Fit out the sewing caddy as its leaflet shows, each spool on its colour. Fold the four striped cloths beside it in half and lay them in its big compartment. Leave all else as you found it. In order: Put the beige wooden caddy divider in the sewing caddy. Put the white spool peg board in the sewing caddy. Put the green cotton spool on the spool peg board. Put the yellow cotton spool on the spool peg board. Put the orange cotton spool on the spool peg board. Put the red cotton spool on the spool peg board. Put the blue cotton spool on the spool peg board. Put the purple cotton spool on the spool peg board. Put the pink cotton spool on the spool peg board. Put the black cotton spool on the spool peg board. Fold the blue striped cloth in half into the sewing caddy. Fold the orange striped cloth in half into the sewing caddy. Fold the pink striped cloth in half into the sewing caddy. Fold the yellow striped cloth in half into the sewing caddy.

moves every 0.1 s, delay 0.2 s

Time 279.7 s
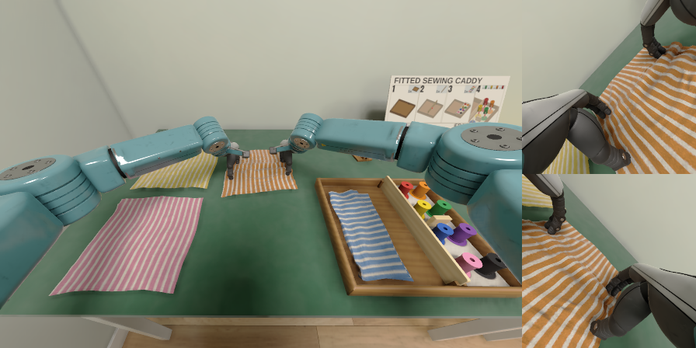C542 R523601373500600501490499600060t515508624i521583626m504583625e577539298 L476601369500600501492501400070t515496624i521414625m504410625e419550295 E500542

Rt500505500 Lt500493500m500505500
Rt500505500 Lm500504500
Rt500505500 Lt500495500
Rt501512499i500492499m500496499 Lt501488500i500507500m500504500
Rt502523496i500485497m500492498 Lt502476497i500515498m500508499
Rt502526496i500483497m500491498 Lt502471495i500517497m500509498
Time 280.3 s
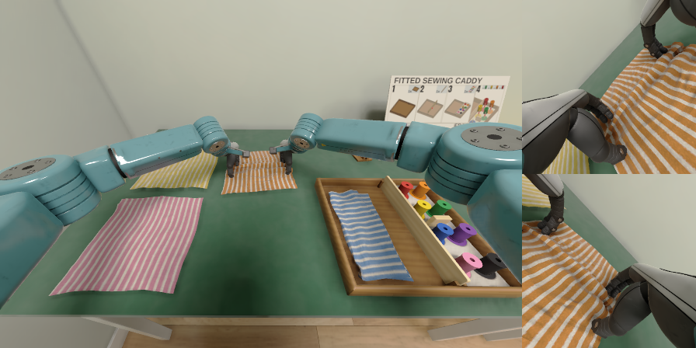C542 R523601373500600501490499600053t515511624i521578626m504580625e577539298 L476601369500600501492501400054t515489624i521421625m504420625e419550295 E500542

Rt501516497i500490498m500493499 Lt502479496m500508499
Rt500503500i500497500m500495500 Lt500494499i500505500m500507500
Rt499496502i500500501m500495501 Lt499504502i500500501
Rt499483504i500515503m500507502 Lt499507503i500498502
Rt499483503i500516502m500511502 Lt499507502m500503500
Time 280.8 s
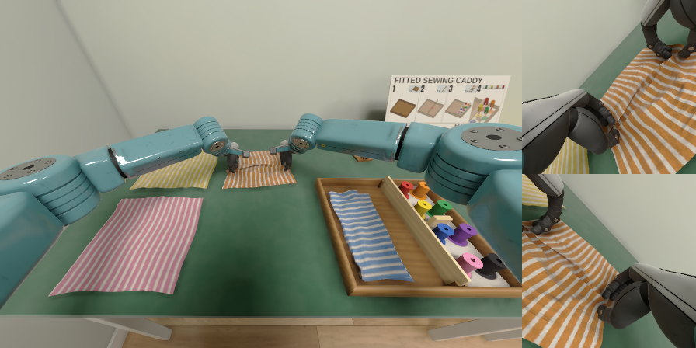C542 R523601373500600501490499600018t516533621i521562623m504570624e577539298 L476601369500600501492501400015t517464621i521439623m504429624e419550295 E500542

Rt499483502m500512501
Rt499485500i500507500m500506500 Lm500503500
R500500500t499488500i500502500m500503500 L500500500t500503501i500499501
Rt500489500m500499500
hold
